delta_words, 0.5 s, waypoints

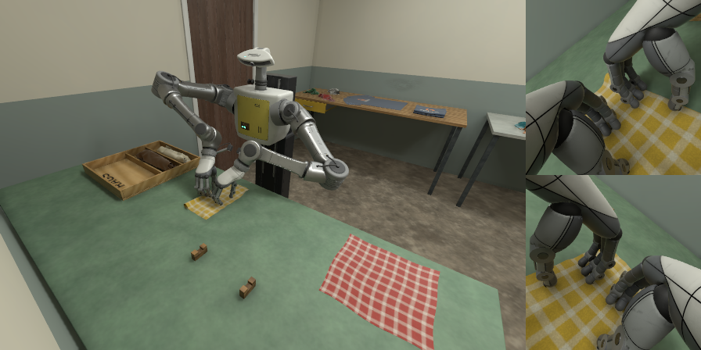R -209 573 858, 10 99 -5, -29 -2 -96, 41, tips 14 22 134, 25 79 135, 7 79 135, -12 79 131. L -143 573 811, -6 99 9, 83 0 55, 40, tips 14 -23 134, 25 -79 135, 6 -79 135, -11 -79 131. Base. Camera 1410, 1 50 87, 100 -3 0

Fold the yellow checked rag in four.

R down 2 tipaway 0 close 29t502525494i499486497m500493498r500495500 L down 2 tipaway 0 close 27t502477494i499512497m500506499r500505500 B501499500
